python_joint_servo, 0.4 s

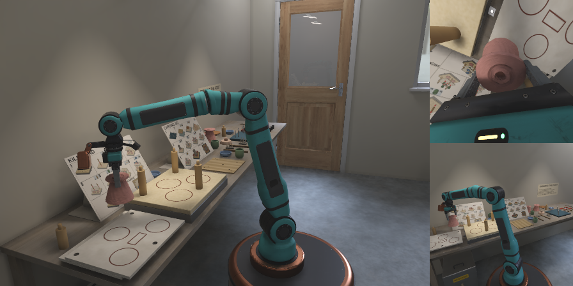R joints -14 9 90 0 81 -2, 729 167 196, 0 0 -100, -28 96 0, 91. Base. Camera 331 1277 648, 1 -96 -27, -100 0 -3
arm.servo_j([-0.245, 0.152, 1.568, 0.002, 1.412, -0.038])
arm.gripper.move(0.091)
base.move(0.000, 0.000, 0.000)

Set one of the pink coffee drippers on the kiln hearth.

arm.servo_j([-0.182, -0.035, 1.766, 0.002, 1.403, 0.089])
arm.gripper.move(0.081)
